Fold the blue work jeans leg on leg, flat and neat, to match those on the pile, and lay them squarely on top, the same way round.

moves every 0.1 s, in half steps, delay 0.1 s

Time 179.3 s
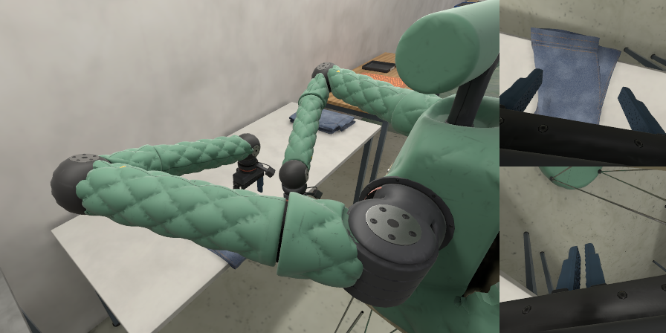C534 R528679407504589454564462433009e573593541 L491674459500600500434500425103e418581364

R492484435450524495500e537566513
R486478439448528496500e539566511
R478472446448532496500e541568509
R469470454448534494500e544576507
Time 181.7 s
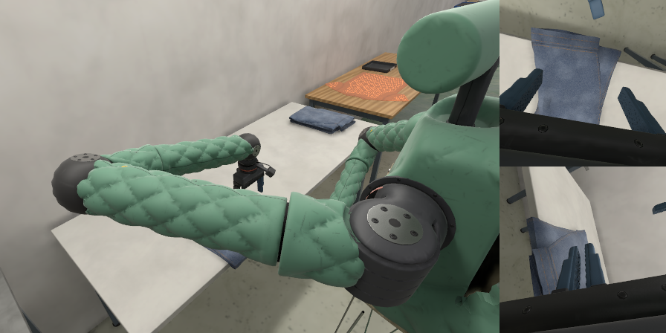C534 R507705444404520517483403518009e628662535 L491674459500600500434500425103e418582364

R555552548501532484500e527516490
R551546540501530484500e523516490
R546536531501526486500e517512491
R543530523501520488500e515508493
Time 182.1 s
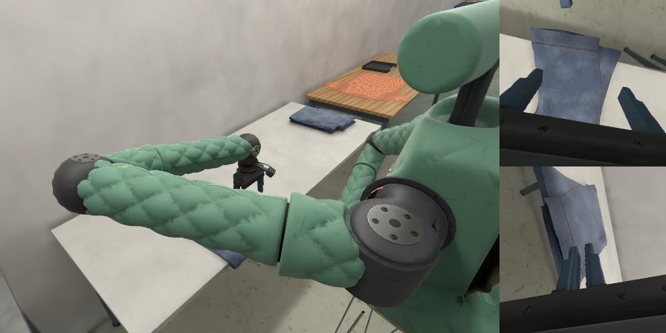C534 R519716455413531539477405523009e635665533 L491675459500600499434500425103e418582364

R535522518503516490500e512506497
R525516512503512492500e508504497
R518510507502508496500e504502498
hold
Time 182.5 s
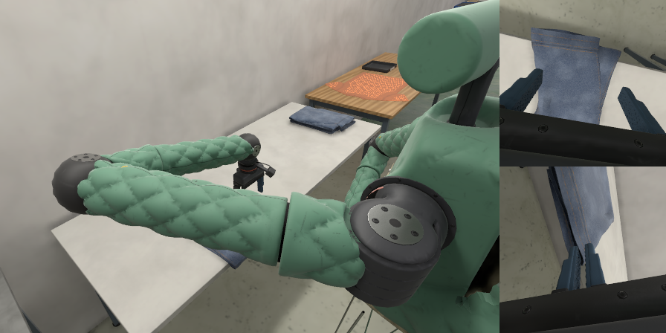C534 R526722460421537549472407525009e638667531 L491674459500600499434500425103e418582364

hold
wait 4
R500498496
hold
hold
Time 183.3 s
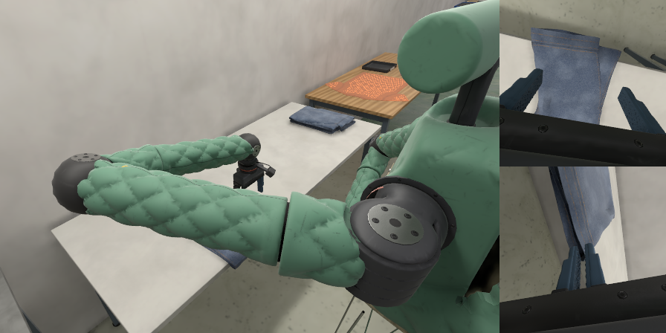C534 R527723460422537551472407525009e639667531 L491675459500600499434500425103e418582364

R500498498500500500504 L501502488506494500500
R500498498500500500508 L501506480510488501500
L500508474512486501500
R500496496500500500509 L500508474514486501500
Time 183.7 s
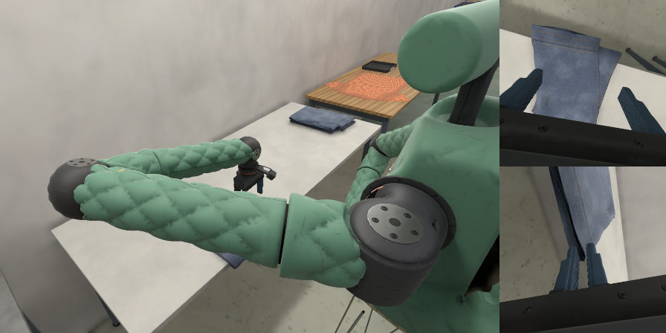C534 R527723460422537551472407525017e639668531 L491676457500600504438503421103e417583361

R500498496 L500510472514484501500
R498500496500500500506 L502514470516482501500
L502514470516480501500
R498498496502500500506 L500514470516480503500
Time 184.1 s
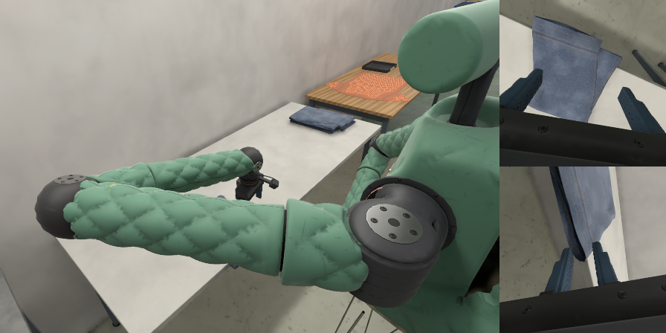C534 R527723460422537551472407525027e639668531 L491679451498599515448512415103e415586353

L500516472518480503500
R500500498500500500506 L502518470520478501500
R498502498 L500520468520476501500
R498500496500500500506 L500522468520476503500
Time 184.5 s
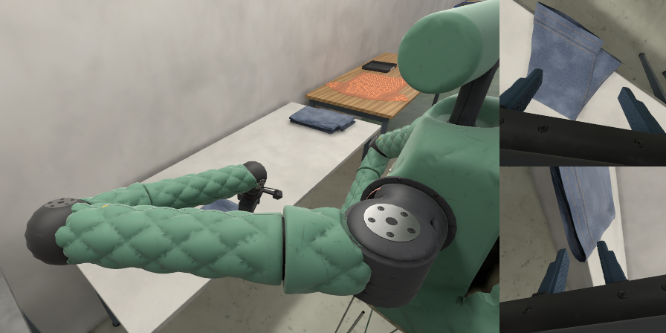C534 R527723460422537551472407525039e638668530 L491682445493596527462523410103e414593344

R498500496 L500524470522476504500
R498502496502500500507 L502524470522476502500e501548460
R498502496 L502526472522474502500
R498502496500500500508 L502526472522472504500
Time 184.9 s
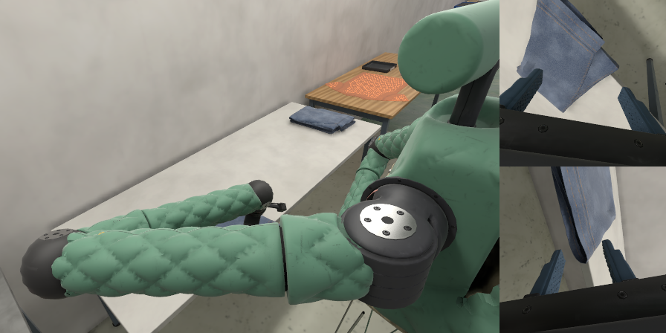C534 R526724459422536551472407524052e638669530 L491688439485591540478536409103e413603334

R498502498 L502528474524472504500
R498502498500500502507 L502528478524472504500
R496502496 L501530480524472502500
R496502496502500500504 L501530482524472502500
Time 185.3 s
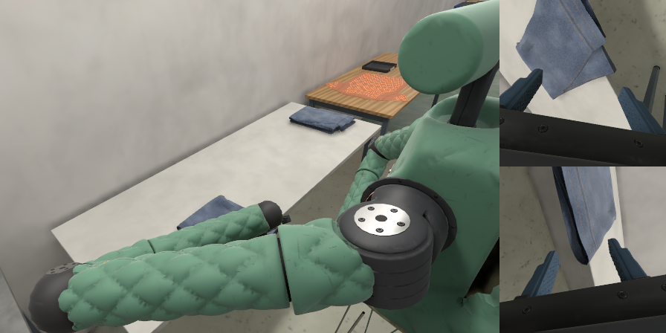C534 R526725459422536551473407524067e637669530 L491694435474583550496551414103e415617327

R496502496 L501534484526472504500
R496504498500500500505 L501534486526472504497
R496506498 L501534490526470504500
R494506498500500500505 L500534494526472504500e522566498
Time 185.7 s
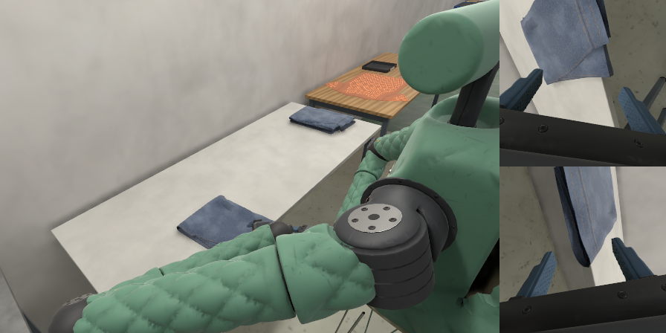C534 R524726459422536551473407524076e636671529 L491702431461572558512566426103e418633321

R492506497 L502540496524478502500e522558496
R490506497502500502504 L502544498524486502500e521552485
R490506497 L500546498524490502500e523548482
R488508497500500500505 L500550496524490502500e523548484
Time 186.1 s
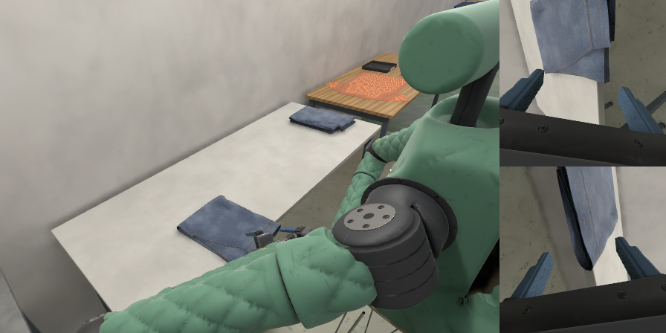C534 R522728458422535552474406523085e634672528 L491711431452561563521578442100e423646319

R488506499 L502552498524490502500e525548488
R488508501500500500504 L502554498524490502500e525548490
R488508501 L500550498524490502500e525546492
R488508501500500502505 L500546500524490502500e524544494
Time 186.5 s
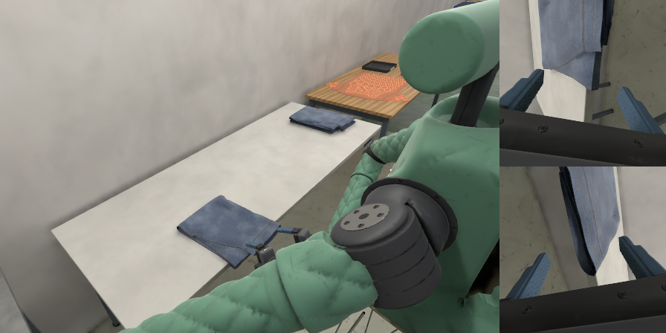C534 R519730458422535552474406523094e632673527 L491723431446548569525587458100e429657316

R486506503 L500538500524492504500e524540496
R486506505502500500500 L502530500522492502500e522534500
R486506505 L498524502516494501500
R483506507 L494516506510496501500
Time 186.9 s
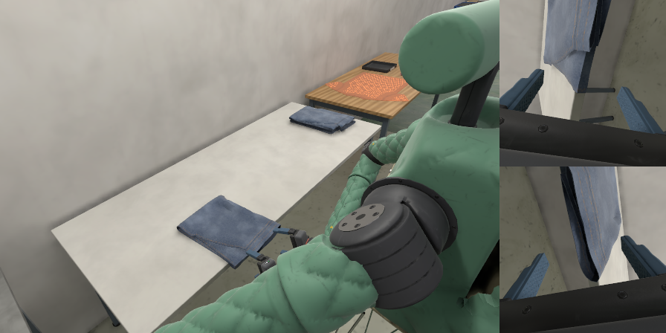C534 R516732459422534552474406523099e630674527 L491731431441536572526593474100e434665315

R479506513e484494505 L485512513
R475508516e481492507 L479510519
R475506518e483492507 L474508524
R475504520e486492505 L474506524
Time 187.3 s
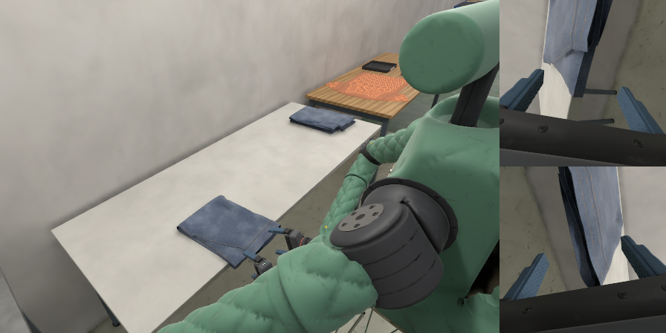C534 R511734462422534552474406523099e627673527 L486734435440534573526594477100e435667316

R477500520e487490507 L479502521
R479498517 L479498519
R481498517 L481498519
R483498517 L481496517
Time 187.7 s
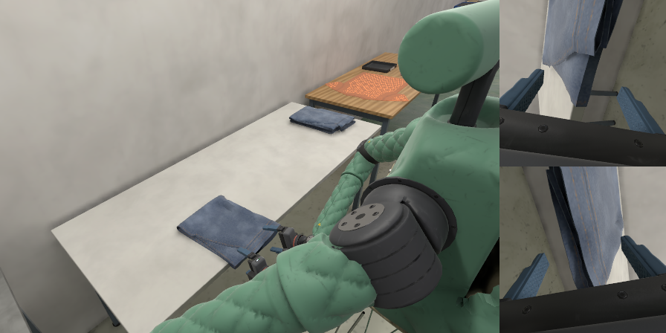C534 R506735466422534552474406523099e624672528 L481735439440534573526594477100e434665318

R481496517 L483496517
R481496517 L481498517e493490516
R483496517 L483498517
R485498515e487490507 L485498515
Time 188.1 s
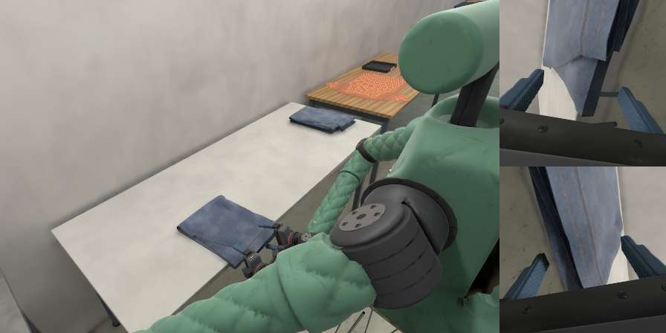C534 R502735470422534552474406523099e623671529 L477735443440534573526594477100e433664319

R485498513e486490505 L487498513
R487498511e490494503 L485496511
R487498511e492494503 L485496511
R489498511e492494503 L487498509
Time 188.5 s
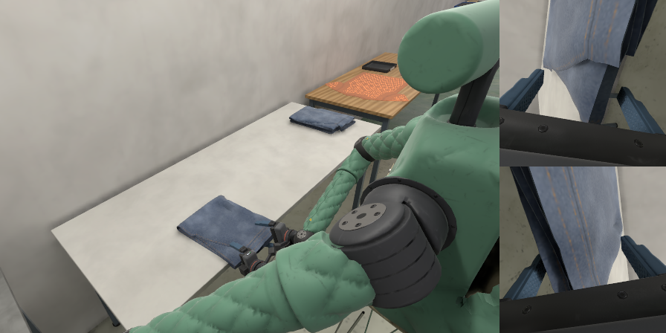C534 R498735474422534552474406523099e621669530 L473735446440534573526594477100e432663321

R494496506 L496496506
L500496502
hold
hold
hold
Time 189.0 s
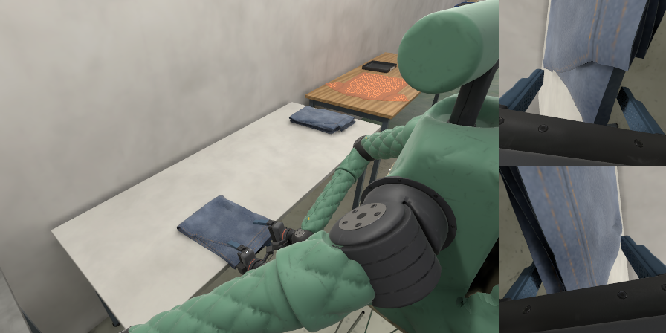C534 R497735475422534552474406523099e620669530 L472735448440534573526594477100e432662321

hold
R502498500
R504498502
L504498498
hold
R500498498 L502498500
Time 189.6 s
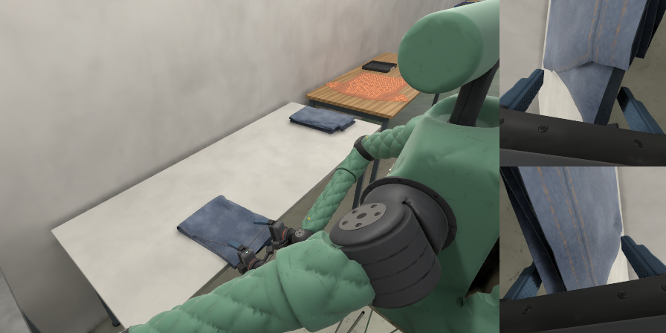C534 R497735475422534552474406523099e621668530 L472735447440534573526594477100e432662321

hold
R502496498500500500495 L502496498500500500495
R504492498 L502492498
R504490496500500500495 L502490496
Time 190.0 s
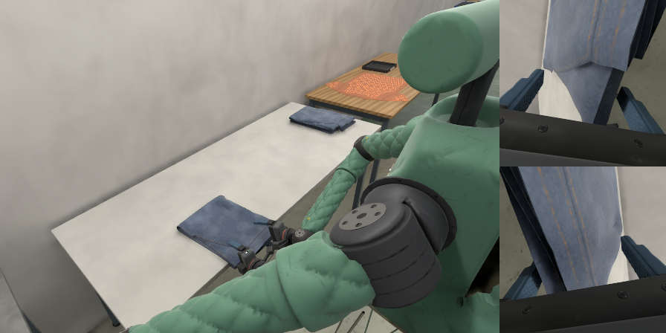C534 R497735475422534552474406523096e621668530 L472735448440534573526594477099e432662321

R502490496 L504490496500500500495
R502492496500500500495 L504492496
R504494498 L504494498500500500495
R504496498500500502495
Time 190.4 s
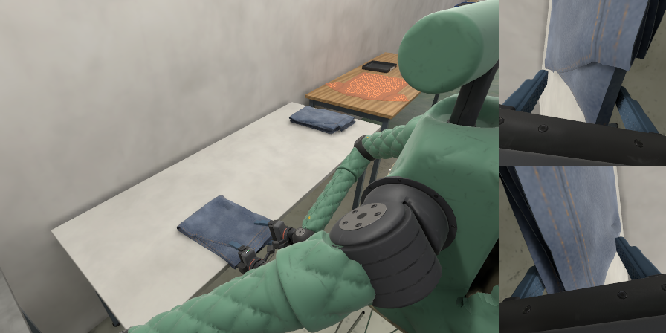C534 R497733475422535552474406523086e621668530 L473733447440534573526594477090e431662321

R504496496 L504498498500500500495
R504498496500500500495 L504498496
R504498496 L504496496500500500495
R504498496500500500495 L504496496
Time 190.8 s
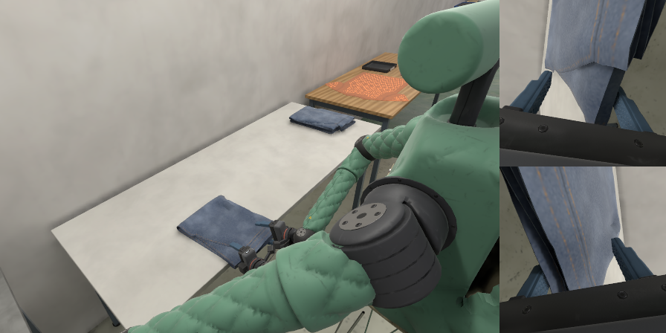C534 R498733474422534552474406523076e622668530 L473733447440534573526594477080e432662321

L504498496500500502495
R502498498500500500495
R502498498 L502498498500500500495
R502498496500500500495 L502500498
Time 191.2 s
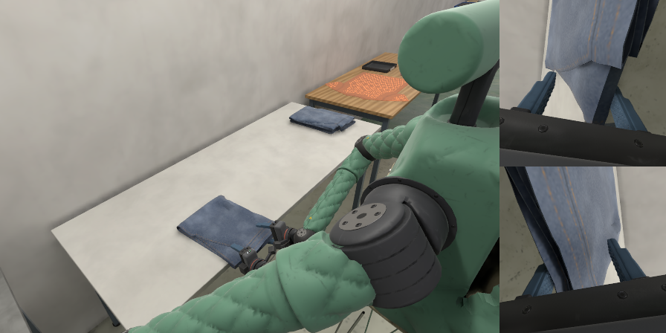C534 R498733474422534552474406523066e622668530 L474733446440534573525594477070e432662320

R504500496 L504500496500500500495
R504500498500500500495 L504502496
R502500498 L502502498500500500495
R502502498500500500495 L502504498
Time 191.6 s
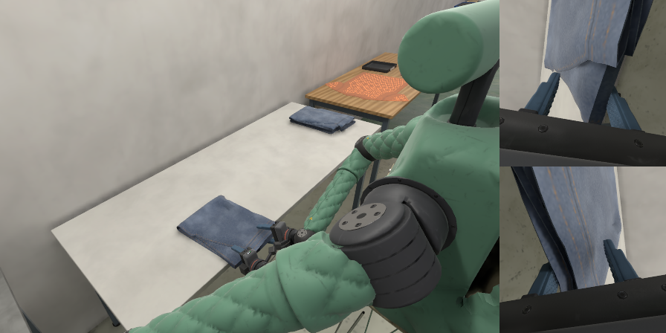C534 R499734473422535552474406523056e622669530 L474734446440534572526594477060e432663320

R502502498 L502504498502500500495
R502500498500500500495 L504504498
L502500498500500500495
R502498498502500500495
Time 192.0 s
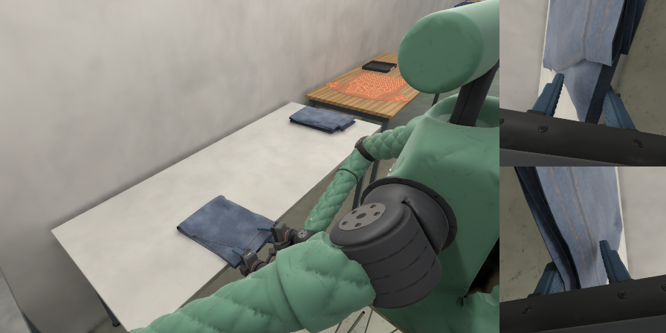C534 R499734473422535552474406523046e622669530 L475735446440534573526594477050e432663320

L502496498500500500495
R502498500500500500495
L502498498500500500495
R500498500500500502495
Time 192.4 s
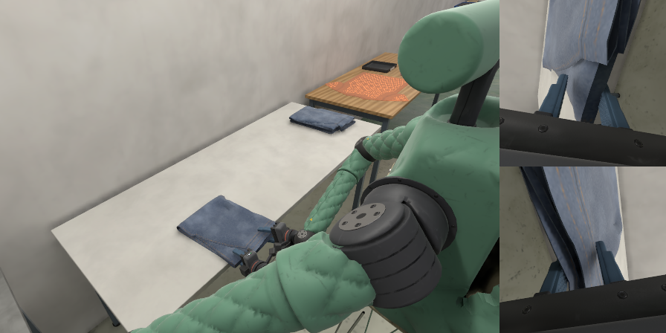C534 R499734473422535552474406523036e622669530 L475735446440534573526594477040e432663320

R500498498 L500498500500500502495
R502496498500500500495
L502496500500500500495
R502498500500500500495 L502496498
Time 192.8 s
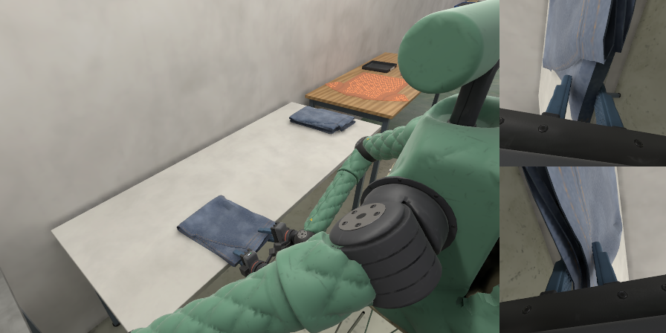C534 R499734473422534552474406523026e622669530 L474735446440534573525594477030e433664320

L502498498500500500495
R502498498500500500495 Le497498510
L502498500500500500495
R502496498500500500495 L500496500
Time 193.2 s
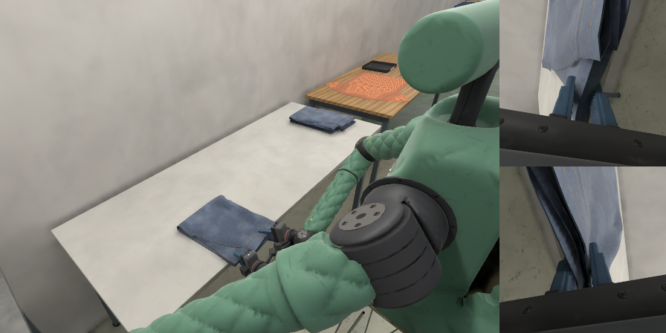C534 R499735473422534552474406523019e622669530 L475735446440534573526594477021e432663320

L500496498500500500495
R502498498500500500495
L502498498500500500496
R502498498500500500495
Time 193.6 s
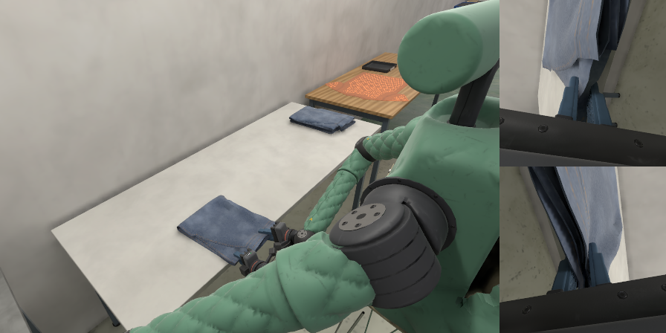C534 R499734473422535552474406523016e622670530 L475735446440534573526594477012e432663321

Re492494503
R502498500500500500504
L502498498500500500497
hold
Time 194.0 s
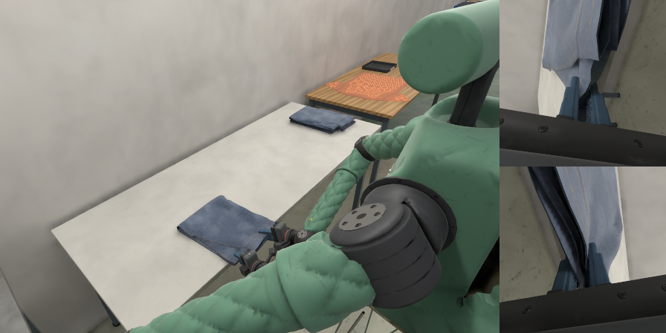C534 R499734473422535552474406523015e622669530 L475735446440534573526594477011e432663321

R502496498 L502496498500500502497
hold
L502498498500500500500
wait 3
R502494498498500498500 L500492498496500496500
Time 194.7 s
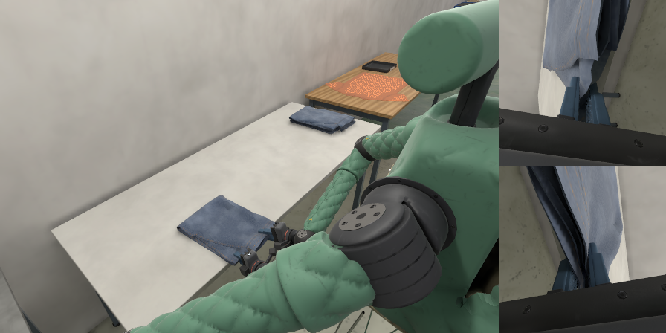C534 R499734473422535552474406523015e622669530 L475735446440534573526594477010e432663321

R502488498494500494500 L500488498492500493500
R502484500491500491500 L500486500493500491500
R500484500491500489500 L502484500491500489500
R500482500491500487500 L500482500489500489500
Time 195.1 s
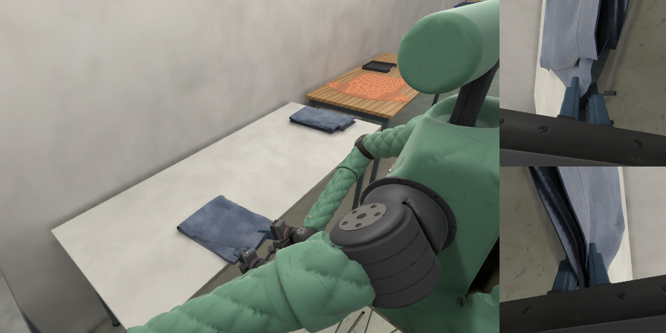C534 R499733473423540550470408527015e622667531 L474734446442539571530592473010e431661320

R500480502489500487500 L500480500489500487500
R500478502487500487500 L500478500489500487500e483470507
R500476502487500487500 L498476502487500487500
R500472500487500485500 L498474502487500485500
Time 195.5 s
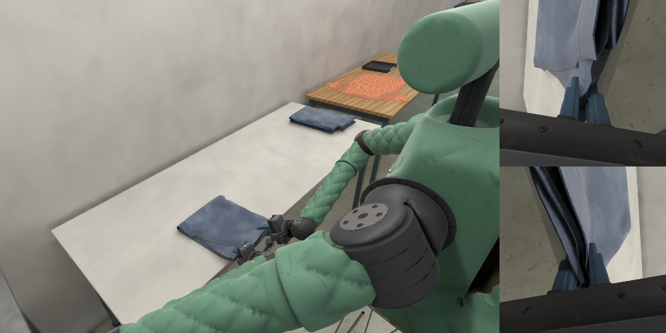C534 R499729474427551546462414534015e622663534 L474730446446550568538586466010e428656320

R500470500487500485500e485466519 L500470500487500485500
R498468502485500485500 L498468502485500485500
R498468504485500483500 L498468504485500483500
R496464506485500481500 L496466506483500483500
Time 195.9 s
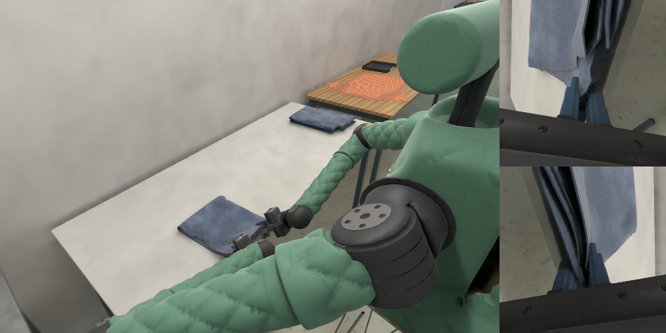C534 R498724474433562541453422542015e620657537 L473725447452562562547578458010e425650320

R494462506485500483500 L494464506483500483500
R491458507483500483500 L489458507483500481500e479446515
R491454509483500481500 L487454509483500481500e479442517
R487452513481500481500 L485450513483500481500e481444519
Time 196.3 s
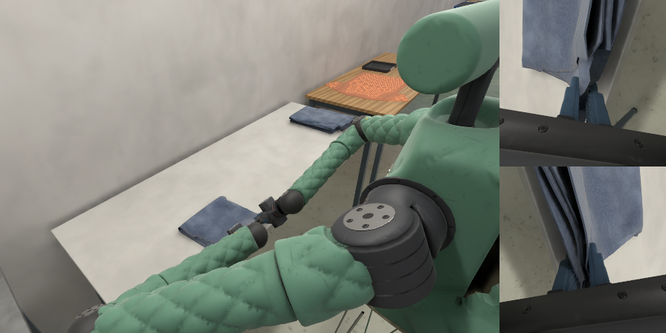C534 R496717476442575533444434550015e618649541 L472718448461575554556566450010e421641322

R485452513481500481500 L487454513481500481500e483448519
R483448515483500481500 L485448515483500481500e485448519
R483446515485500483500 L483446517485500483500e487450519
R481446517485500483500 L479448517485500485500e489452521
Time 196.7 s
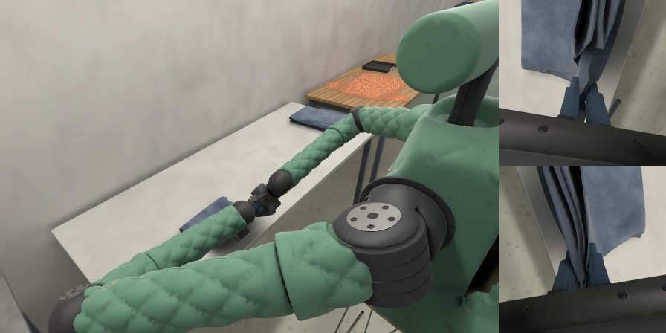C534 R492707479454586523436450558015e614638545 L468707452472586544565550443010e417629325

R479444521485500485500 L477444520485500485500
R474442524485498485500 L474444522485500483500
R474444524487500485500 L474446522487500485500
R472442526489500485500 L472444526489500487500
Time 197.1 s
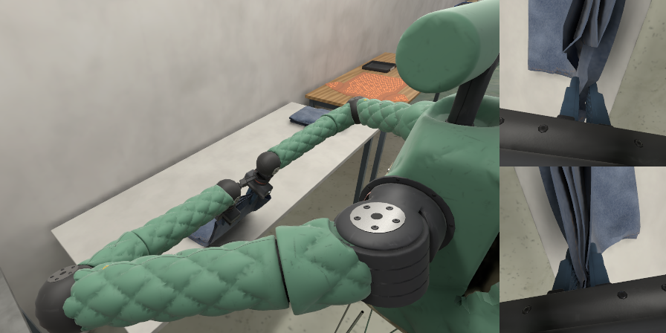C534 R487696484464592513430464562015e610629547 L463697456483592534570536438010e415619328

R470442528489500487500e468462504 L470442528489500489500
R470444528489500489500e468466502 L470446528489500489500
R468442528491500491500e472470502 L468444530491500489500
R468444528491500491500 L468444530491500489500
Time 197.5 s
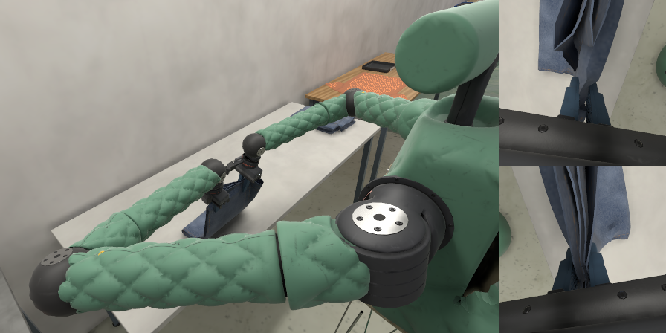C534 R481685490473596506428476565015e605621548 L456686462491596526572524435010e414611332

R468444530493500491500 L466444530493500491497
R468444532493500491500 L466446530493500491500e500474534
R466444532493500491500 L466446532492500493500
R466446532494500494500 L466448532494500494500
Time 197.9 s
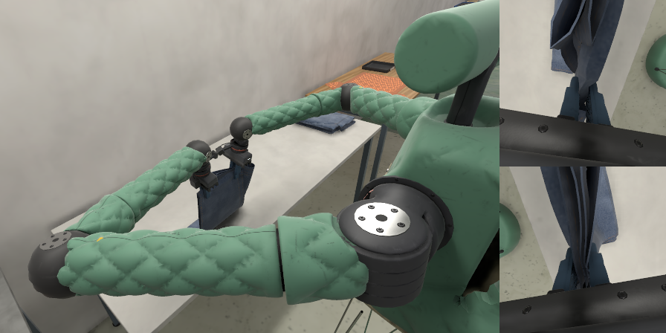C534 R473674497479598500426485566015e600615548 L448675469498598520574515434009e413605337

R466446532494500494500 L466450530494500494500
R468446530494500494500 L468448530494500494500
R470448526494500496500 L470446528494500496500
R474446524496500496500e463480491 L474446522496500496500
